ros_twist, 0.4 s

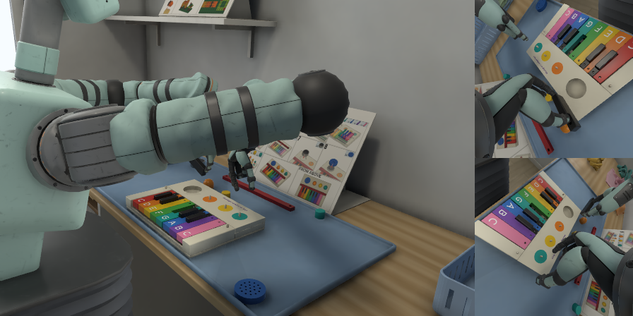R 468 -119 124, -6 -38 -92, 13 91 -39, 36, tips 13 6 104, 13 72 105, 6 37 62. L 506 105 106, -1 40 -92, -4 92 40, 29, tips 13 -11 104, 13 -66 105, 5 -38 52. Base. Camera -96 -758 474, 61 72 -32, 77 -64 4

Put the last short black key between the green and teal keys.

right_twist: {linear: {x: 0.076, y: -0.080, z: -0.012}, angular: {x: 0.26, y: -0.13, z: -1.42}}
right_gripper: {position: 0.036}
right_thumb: {thumb_x: 0.000, thumb_y: 0.000, thumb_z: 0.000}
right_index: {index_x: 0.000, index_y: 0.000, index_z: 0.000}
right_middle: {middle_x: 0.000, middle_y: 0.000, middle_z: 0.000}
left_twist: {linear: {x: -0.116, y: -0.092, z: -0.008}, angular: {x: -0.19, y: 0.06, z: -1.43}}
left_gripper: {position: 0.014}
left_thumb: {thumb_x: 0.000, thumb_y: 0.000, thumb_z: 0.000}
left_index: {index_x: 0.000, index_y: 0.000, index_z: 0.000}
left_middle: {middle_x: 0.000, middle_y: 0.000, middle_z: 0.000}
cmd_vel: {linear: {x: 0.000, y: 0.000}, angular: {z: 0.000}}
